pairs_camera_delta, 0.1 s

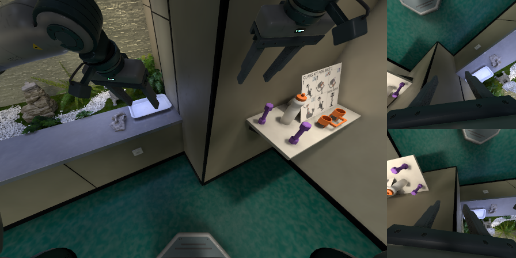R 172 -146 393, -6 31 95, -99 12 -10, 69. L -168 -86 459, 7 31 95, -99 -12 11, 82. Base. Head 0 47. Camera 1506, 0 -68 -73

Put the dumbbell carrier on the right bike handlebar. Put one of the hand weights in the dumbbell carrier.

R: position x=+0 y=+0 z=+0 | L: position x=+0 y=+0 z=+0 | base forward=+13 left=-63 turn_left=-1.5
